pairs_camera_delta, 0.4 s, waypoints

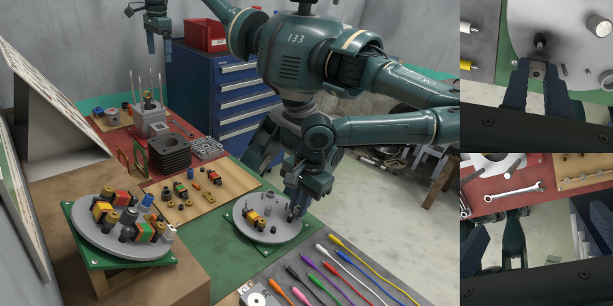R -241 -338 988, -5 84 54, -62 -45 64, 110. L 164 133 696, -6 84 54, -62 -45 64, 17. Base. Camera 525, 5 -84 -54

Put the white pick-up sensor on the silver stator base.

R: position x=+0 y=+0 z=-1 | L: position x=+1 y=+3 z=+1 grip=+15 | base forward=+0 left=+0 turn_left=+0.0
